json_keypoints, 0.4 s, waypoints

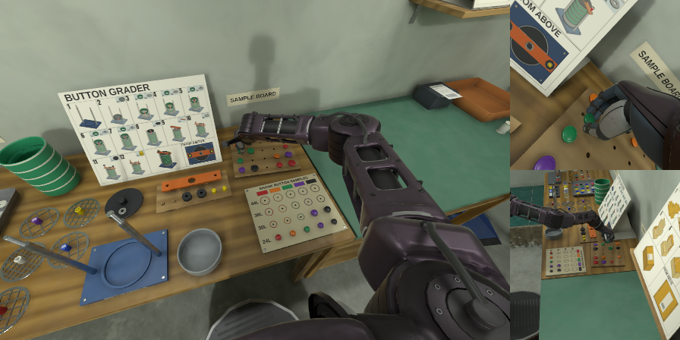R 638 -160 45, 0 0 -100, 100 -3 0, 12, tips 12 26 105, 20 51 105, 5 50 106, -8 33 51, -18 33 46. Base. Head -20 51. Camera 124 -28 581, 59 -22 -78, -34 -94 0
{"arm": {"points": [638.6, -159.9, 165.0, 622.3, -159.9, 45.0, 654.5, -160.9, 44.9], "thumb": [12.0, 26.0, 104.8], "index": [20.0, 51.4, 105.2], "middle": [5.4, 50.2, 105.6], "ring": [-8.3, 33.3, 50.9], "little": [-17.7, 33.1, 45.7]}, "base": [0.0, 0.0, 0.000], "head": [-0.350, 0.889]}

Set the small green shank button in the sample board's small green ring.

{"arm": {"points": [547.9, -188.9, 173.0, 538.3, -190.7, 53.0, 558.1, -188.0, 53.0], "thumb": [13.0, 35.5, 102.5], "index": [19.2, 46.7, 103.7], "middle": [5.2, 45.4, 103.8], "ring": [-8.3, 34.3, 49.4], "little": [-17.9, 34.1, 44.5]}, "head": [-0.348, 0.889]}
